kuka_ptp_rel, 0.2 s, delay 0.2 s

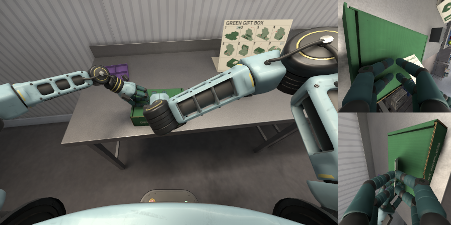R joints 105 10 -111 118 -137 82 114, 469 38 167, 78 8 -62, -61 -6 -79, 0, tips 19 -4 130, 19 7 131, -19 5 130, -19 -6 130. L joints 86 51 -101 92 -58 47 -57, 527 113 101, 11 -66 -74, 12 -73 67, 3, tips 19 10 131, 19 -9 131, -19 -10 131, -19 10 131. Torso joints 671. Base. Head 0 54. Camera 124 0 561, 59 0 -81, 0 -100 0

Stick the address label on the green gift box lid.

L: GRIP(20.6)
L: SET_index({index_x 0.0, index_y -1.0, index_z 0.4})
L: SET_middle({middle_x 0.0, middle_y -1.3, middle_z 0.3})
